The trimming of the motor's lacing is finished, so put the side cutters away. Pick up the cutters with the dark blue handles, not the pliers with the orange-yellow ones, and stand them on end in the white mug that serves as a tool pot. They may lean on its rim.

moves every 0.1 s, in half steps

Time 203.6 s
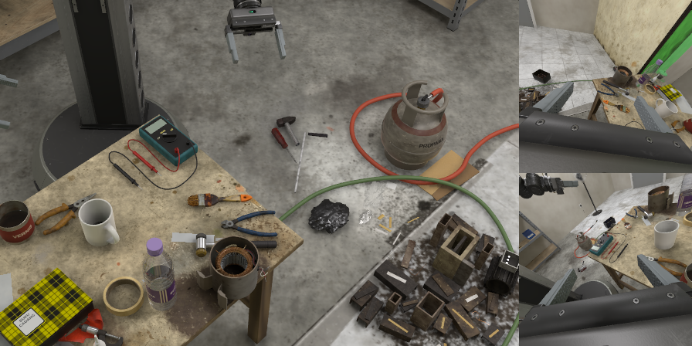C551 R363794531591541510503518402110e276710554 L511775557522540411404492473110e519704656

hold
R500504500 L500504500
R500512500e500512500 L500512500e500512500
R500526500e498526499 L500526500e500526500
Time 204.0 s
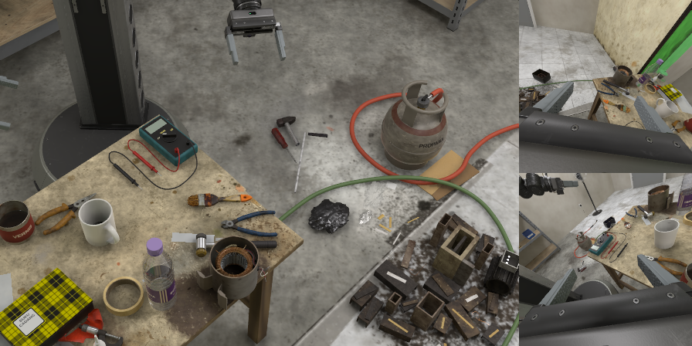C551 R363796531591541510503518402110e276711554 L511777557522540411404492472110e519705656

R500538500e498540499 L500538500e500540500
R500548500e502548501 L500548500e498548499
R500556500e506552502 L500556500e496552499
R500554500e506550500 L500554500e496550499
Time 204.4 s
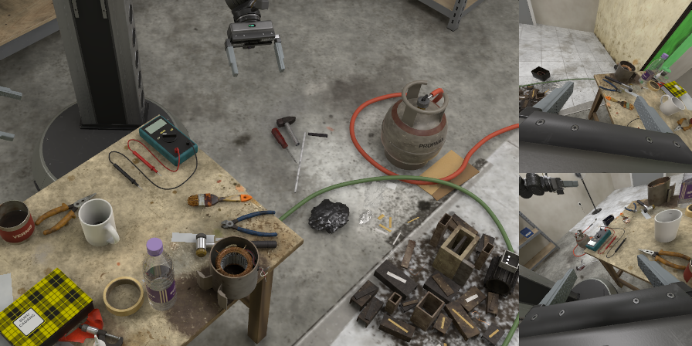C551 R363806531591541510503518402110e277720554 L511787557522540411404492472110e519715656

R500548500e502546501 L500548500e498546499
R500544500e500544500 L500542500e500544500
R499544502e500544500 L500544500e500544500
R500540500e498542499 L500540500e502542501
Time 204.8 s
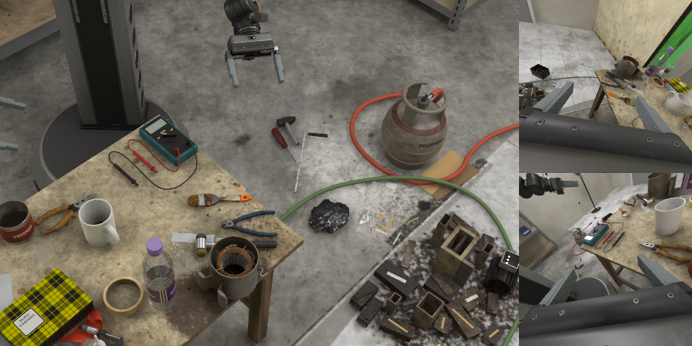C551 R363816531591541510503518402110e277730554 L511797557522540411404492472110e518724656

R500544500e500544500 L498544499e500544500
R500544500e500544500 L500544500e500544500
R499542502e500544500 L500542500e500544500
R500540500e498542499 L500540500e502542501
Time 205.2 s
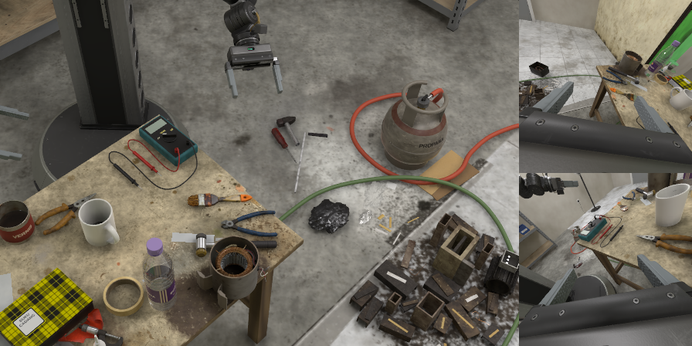C551 R363824531591541510503518402110e277739554 L511805557522540411404492472110e518733656

R500542500e498542499 L500542500e502542501
R500544500e500544500 L500544500e500544500
R500540500e497542501 L500540500e502540501
R500530500e492534499 L500528500e506534500
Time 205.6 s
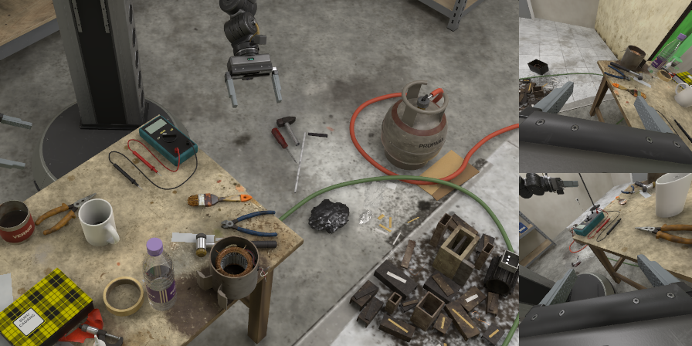C551 R363833531591541510503518402110e277748554 L511814557522540411404492473110e518742656

R500516500e492520499 L499516502e506520500
Le502506501
hold
hold
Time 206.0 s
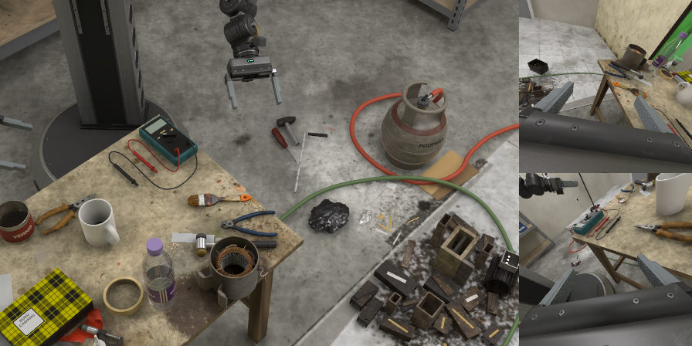C551 R363834531591541510503518402110e276750554 L511815557522540411404492473110e519744656

hold
hold
L496504488502494501500
L492508474504488501495
L486514450505478504500
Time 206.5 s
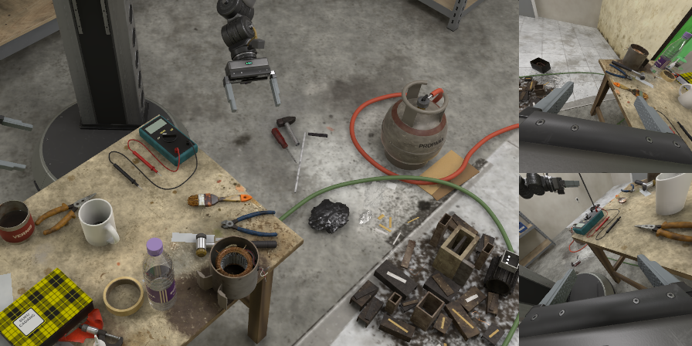C551 R363834531591541510503518402110e276750554 L510816554526541412405492469110e517747655

L479520433509470505491
L474522419511464506500
L472524418511464506495
L470524415511462506500
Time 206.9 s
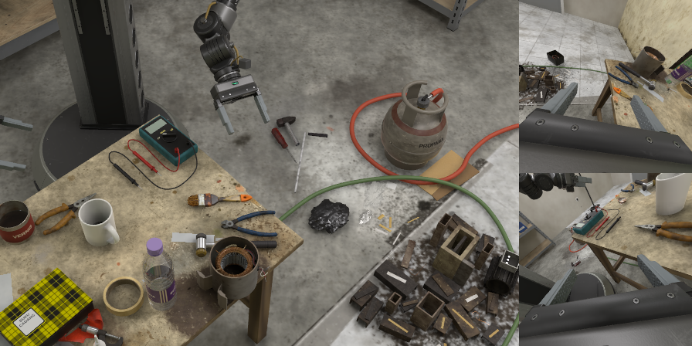C551 R363834531591541510503518402110e276750554 L505820539543547423416491447096e501766646

L472524418511462506496
L469524419510462508500
L468524421511464506496
L469524419511462506500
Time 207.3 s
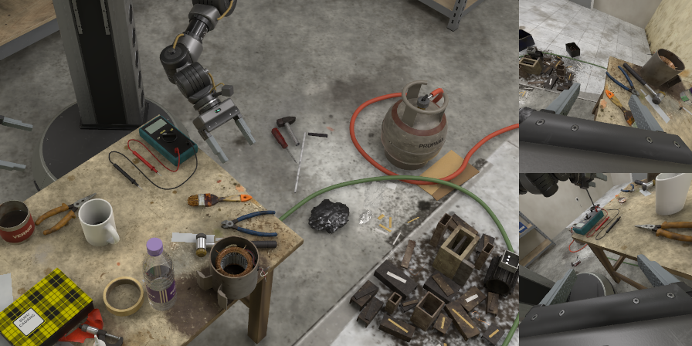C551 R363834531591541510503518402110e276750554 L499825522559555441433492426088e477782623

L469524419513462507496
L469524419513462507500
L468524421511462506496
L470522424511462506500
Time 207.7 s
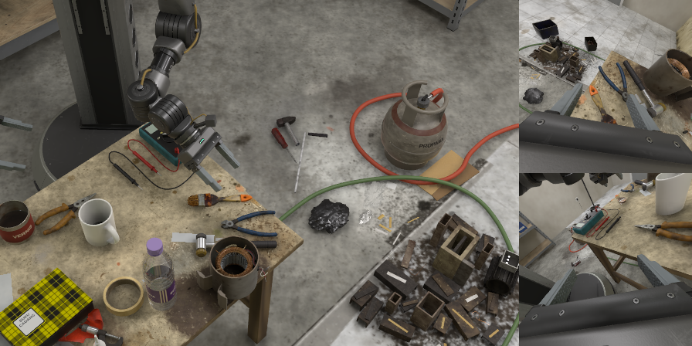C551 R363834531591541510503518402110e276750554 L493831505570561462455496411080e455783592

L468520427511464506500
L474514446509474505500
L482510466505484504500
L495506485503492503500
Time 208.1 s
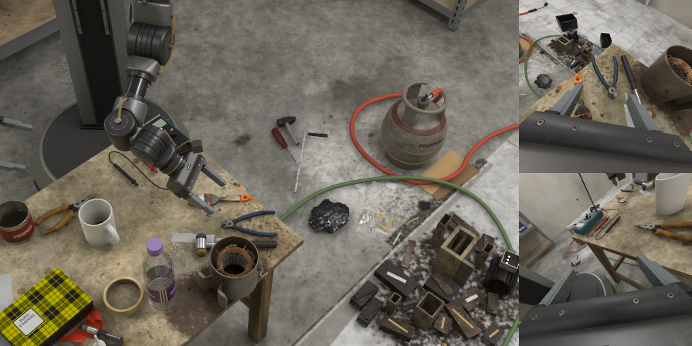C551 R363834530591541510503518402110e276750554 L488834494573565480474500404080e443773566

hold
hold
hold
L509512499
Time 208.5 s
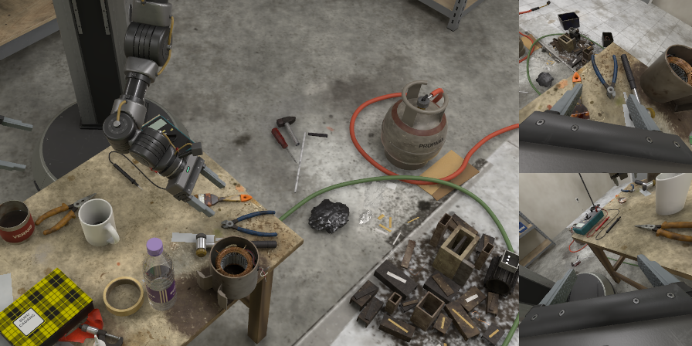C551 R363834531591541510503518402110e276750554 L488834493573566481475500403080e443772564

L519526494
L533542490
L538552488500500500500
L537552490
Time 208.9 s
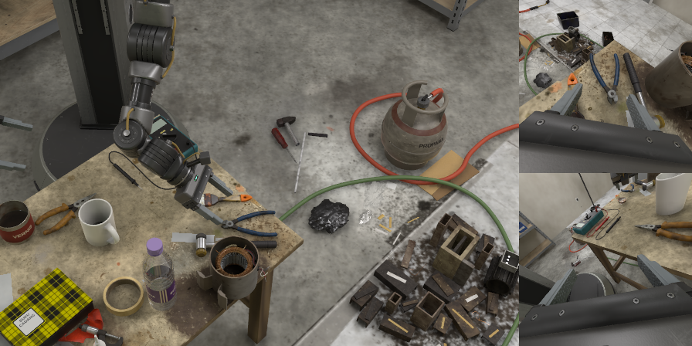C551 R363834531591541510503518402110e276750554 L494842491573565482475501403080e445769559

L525546490e512462447
L512538491499502502500
L510526497499500502500
L508512503
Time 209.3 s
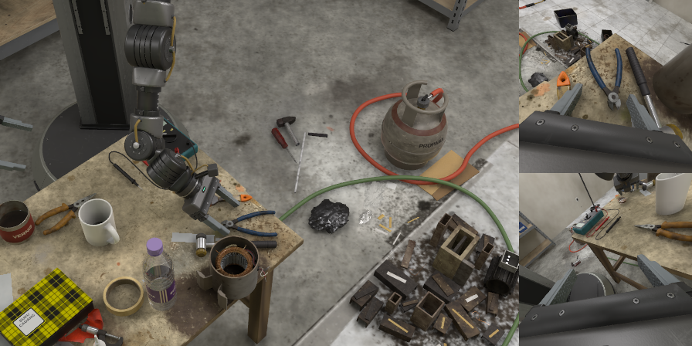C551 R363834531591541510503518402110e276750554 L497849490573565481474500403080e446761549

hold
hold
L504504501500500500460
L504504501500500500460
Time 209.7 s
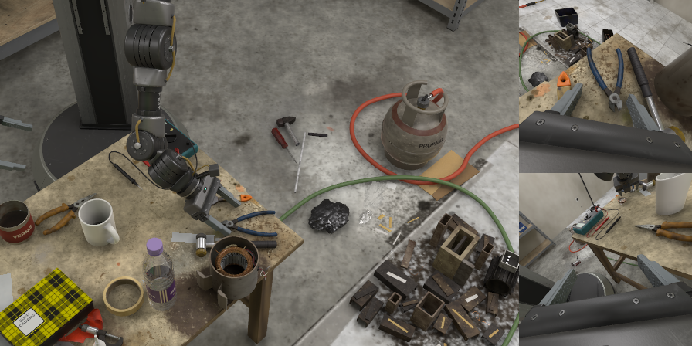C551 R363834531591541510503518402110e276750554 L498849490573566481475500403080e447761549

L504504501500500500460
L503504499500502500460
L503504499500502500460
L502504501500500500460
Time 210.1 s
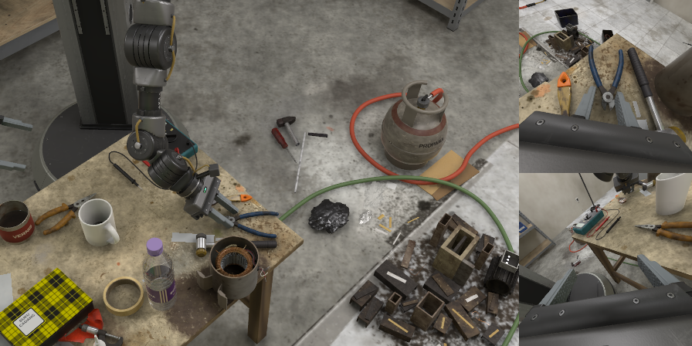C551 R363834531591541510503518402110e276750554 L498849490573565481475500403028e447761549

hold
hold
hold
hold
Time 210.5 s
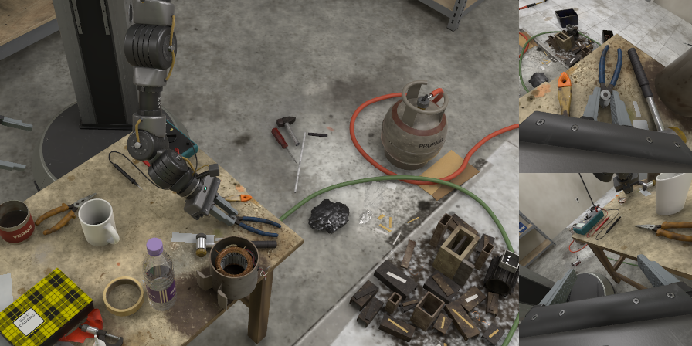C551 R363834531591541510503518402110e276750554 L498849490574565481475500403019e447761549

Le508512513
L503502499e517526529
Le527534539
Le534532537
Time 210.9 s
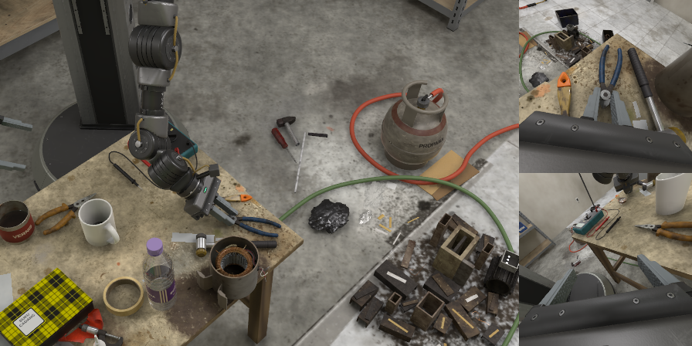C551 R363834531591541510503518402110e276750554 L498849490573565482476500403019e449765554

Le539524533
Le544518526
Le545512522
Le547508517
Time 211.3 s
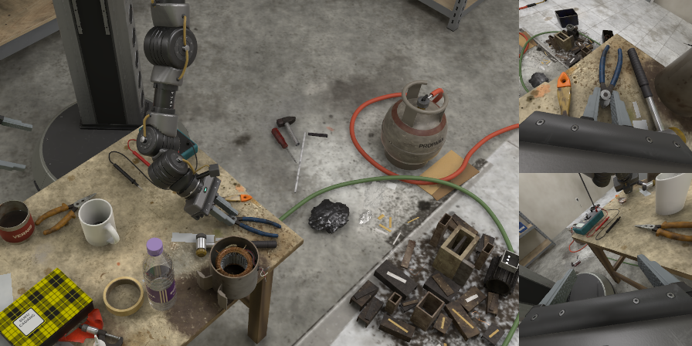C551 R363834531591541510503518402110e276750554 L498849490574565481475500403019e458769559

Le548504513
L500502500e546500508
Le545494505
Le540490499
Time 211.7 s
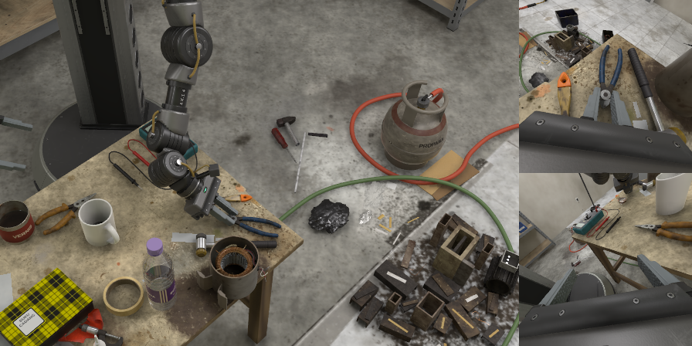C551 R363834531591541510503518402110e276750554 L498849490574565481475500403019e467769561

Le537488496
Le532488492
Le529486491
Le523484489
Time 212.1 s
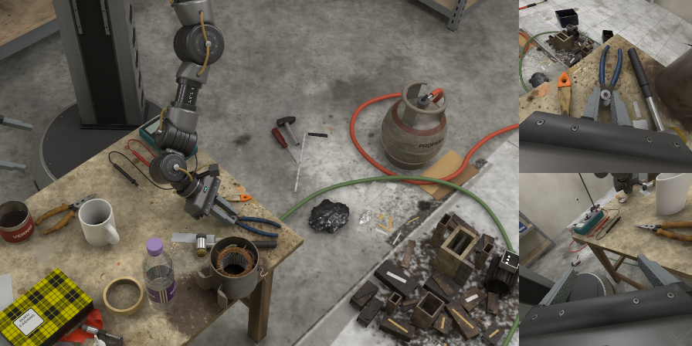C551 R363834531591541510503518402110e276750554 L498849490574565481475500403019e474767560

L500494500
L500480500
L501452498
L503430499
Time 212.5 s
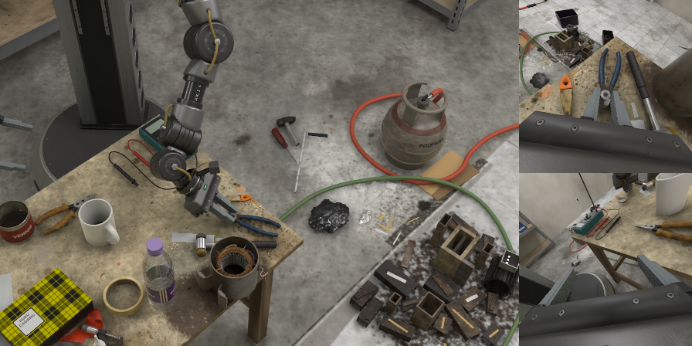C551 R363834531591541510503518402110e276750554 L498847490573566481475500403020e481765560

L500416500
L498412499500502500500
L489408496500508500500
L475408493500514500500
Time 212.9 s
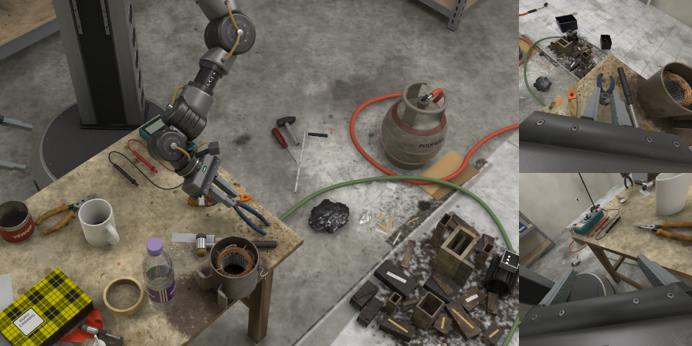C551 R363834531591541510503518402110e276750554 L497828490572566479473500404020e493762564

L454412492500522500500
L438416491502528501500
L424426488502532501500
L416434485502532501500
